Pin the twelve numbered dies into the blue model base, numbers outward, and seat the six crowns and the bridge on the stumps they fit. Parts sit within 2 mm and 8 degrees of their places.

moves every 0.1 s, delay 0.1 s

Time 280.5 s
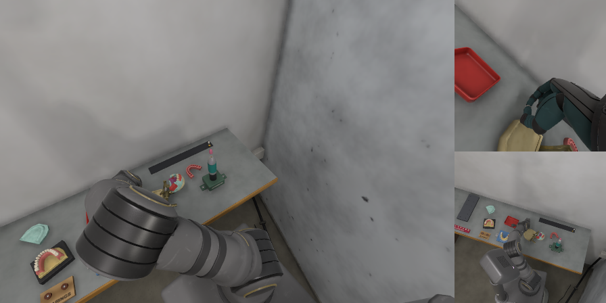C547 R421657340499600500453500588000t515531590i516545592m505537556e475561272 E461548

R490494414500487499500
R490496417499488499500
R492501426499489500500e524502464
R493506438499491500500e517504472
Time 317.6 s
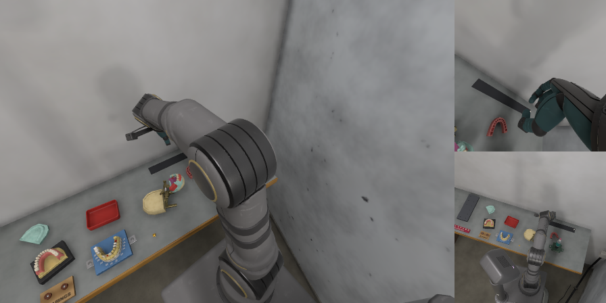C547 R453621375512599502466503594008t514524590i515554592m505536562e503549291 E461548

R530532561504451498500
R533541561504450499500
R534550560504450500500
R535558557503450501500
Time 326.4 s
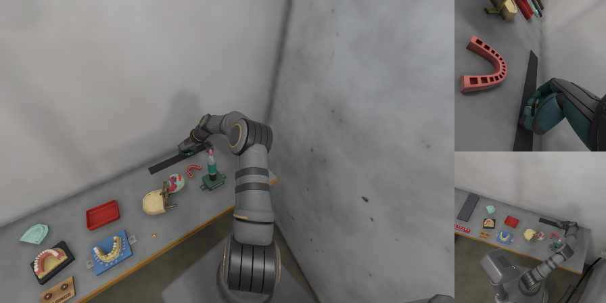C547 R458672401497598522401500484000t515528591i516546592m505537557e516586338 E461548

Rt500497500i500503500
Rt500495500i499507499m500500502
R500500500t500498500m500500503
Rm500500504
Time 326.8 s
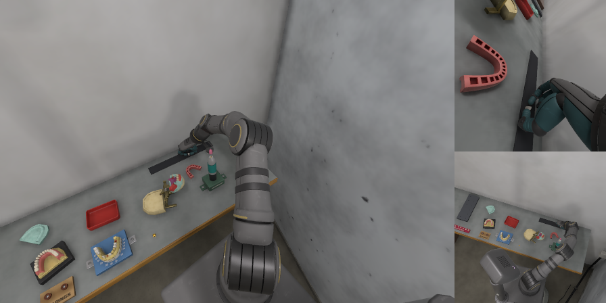C547 R458672401497598522401500484007t515524590i515551591m505537558e516586338 E461548

hold
Rm500500502
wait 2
R500497500
R500493500
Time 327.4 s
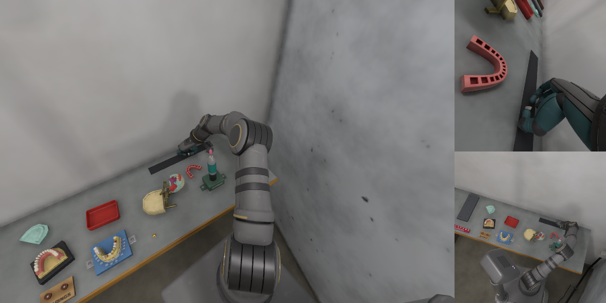C547 R458672401497598522401500484008t515525590i515554591m505537562e516586338 E461548

R500487500500504500500
R500482500499509500500
R501479500497519500500
R502479500496528500500
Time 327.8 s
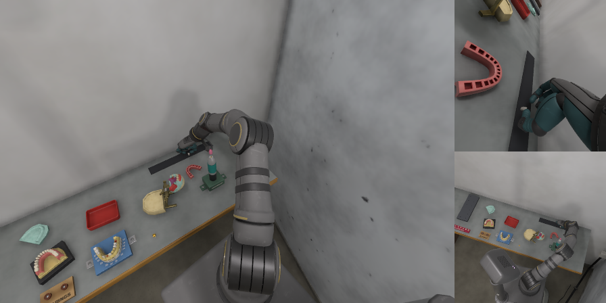C547 R458668401498598522401500489008t515525590i515554591m505537562e516584337 E461548

R502482500495539500500
R502485500494546501500
R503488501493551502500
R503490501493553503500
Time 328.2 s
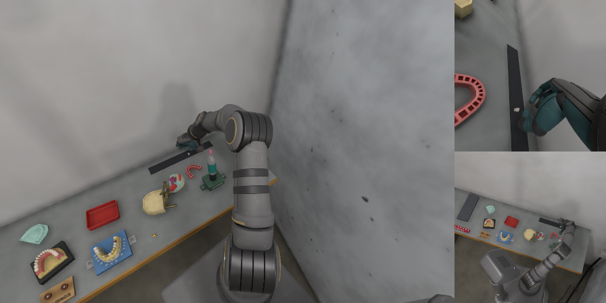C547 R459663401506599514406501534008t515525590i515554591m505537562e511573330 E461548

R503492501494554504500
R503493501495555505500
R503493501496555505500
R503494501497554506500
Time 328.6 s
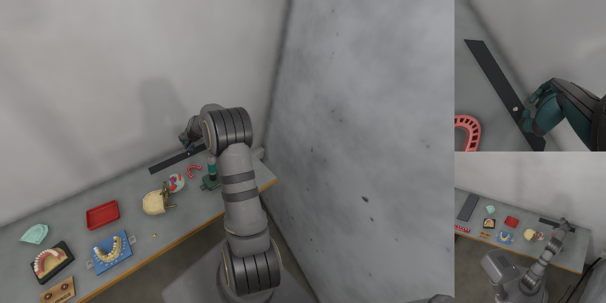C547 R460661401507600504434501575008t515525590i515554591m505537562e502568324 E461548

R502497502498549506500
R501501502499543505500
R501507502500532504500
R500513501501522502500
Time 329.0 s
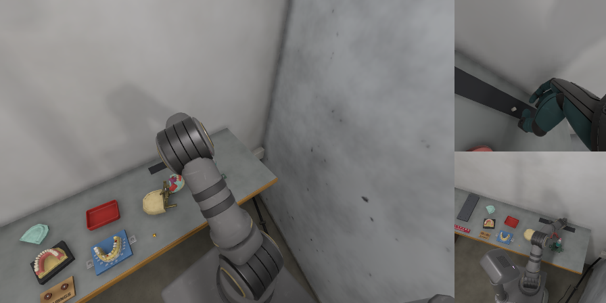C547 R460661401501600499479501598008t515525590i515554591m505537562e483568315 E461548

R500515501501512501500
R501515500
hold
R501506500500501500500
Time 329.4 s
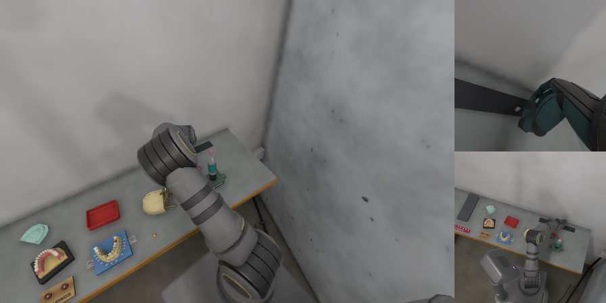C547 R460665401500600500493500600008t515525590i515554591m505537562e475573312 E461548

hold
hold
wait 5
R499502500500503500500
R497505501500506500500
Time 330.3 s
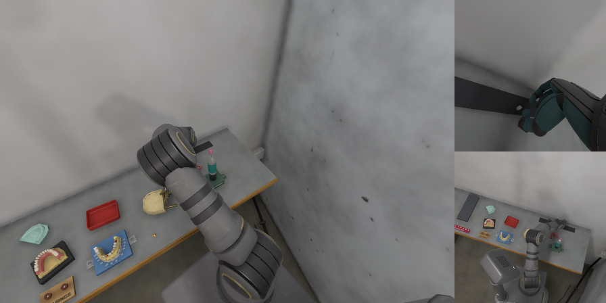C547 R460666401500600500494500600008t515525590i515554591m505537562e474574312 E461548

R496510501500509500500
R495515501500510500500
R496515501500508500500
R497513501
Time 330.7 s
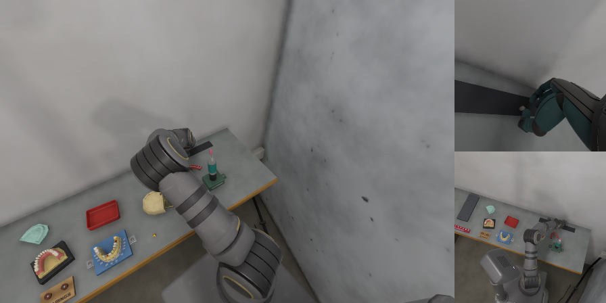C547 R459669401500600499503501600008t515525590i515554591m505537562e468579311 E461548

R499508501
hold
hold
hold
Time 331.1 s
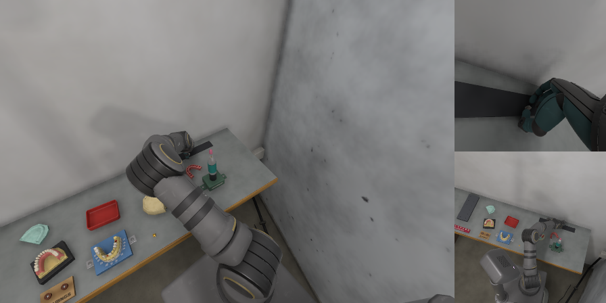C547 R458672402500600500506501600008t515525590i515554591m505537562e467581311 E461548

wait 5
Rt500505500i500496500
hold
Ri500496500
Ri500495500
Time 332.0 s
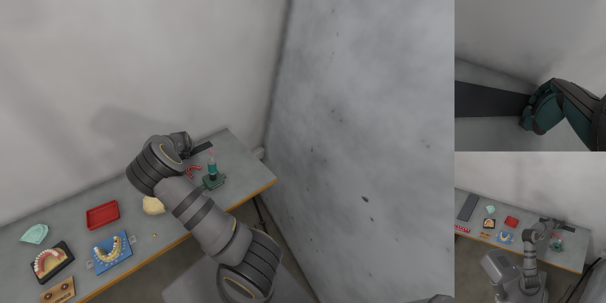C547 R458672401500600500506500600003t515528590i515551591m505537562e467581311 E461548

Rt500501500
Rt500502500i501495500
Rt500503500i501495500
Rt500504500
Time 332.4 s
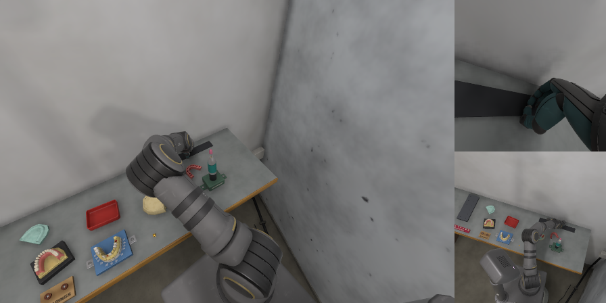C547 R458672401500600500506500600000t515530591i516546592m506537562e467581311 E461548

Rt500500499i500499499
Rt500502498i500498498m500500498
Rm500500497
Rt501504499i501497499
